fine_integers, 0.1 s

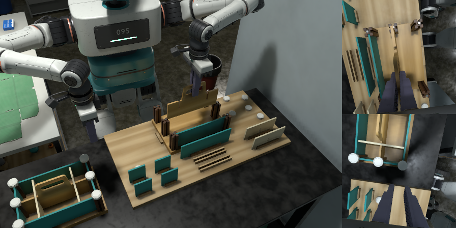R 445 -193 217, 0 0 -100, -100 -10 0, 22. L 366 207 228, 0 0 -100, -100 -9 0, 6. Base. Camera 1124 -184 986, -64 25 -72, 34 94 2
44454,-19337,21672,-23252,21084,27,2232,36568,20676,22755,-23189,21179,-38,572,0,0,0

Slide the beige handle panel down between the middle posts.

44452,-19332,21679,-23252,21082,25,2232,36567,20677,22555,-23184,21183,-53,22,0,-2,-3
